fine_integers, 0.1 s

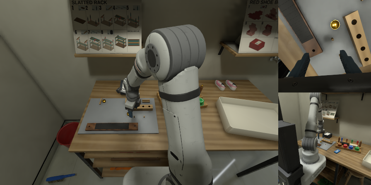R 471 186 122, 1 0 -100, 93 -36 1, 66. Base. Head 0 44. Camera 6 150 733, 72 0 -69, 0 -100 0
47051,18592,12232,25823,17782,33,6626,0,0,0,-3,7675

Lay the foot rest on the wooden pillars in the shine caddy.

45164,24069,12566,24341,19817,-35,6626,0,1,0,-11,7675
